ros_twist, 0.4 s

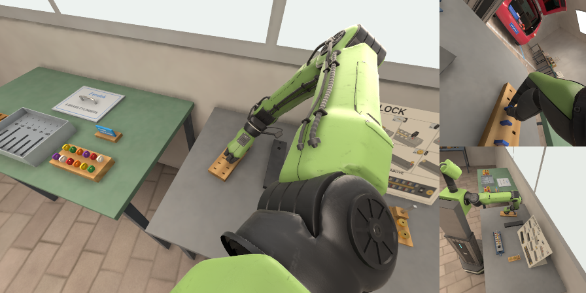R 354 -383 40, 29 12 -95, -12 99 9, 0, tips 15 40 124, 16 54 125, 6 43 69, -10 40 61. Base. Head -46 52. Camera 103 -55 642, 43 -45 -78, -72 -70 0

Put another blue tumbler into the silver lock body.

twist: {linear: {x: 0.002, y: -0.001, z: 0.030}, angular: {x: 0.00, y: 0.00, z: 0.00}}
gripper: {position: 0.000}
thumb: {thumb_x: 0.000, thumb_y: 0.000, thumb_z: 0.000}
index: {index_x: 0.000, index_y: 0.000, index_z: 0.000}
middle: {middle_x: 0.000, middle_y: 0.000, middle_z: -0.008}
ring: {ring_x: 0.000, ring_y: 0.003, ring_z: -0.007}
cmd_vel: {linear: {x: 0.000, y: 0.000}, angular: {z: 0.000}}
head: {pan: 0.00, tilt: 0.00}
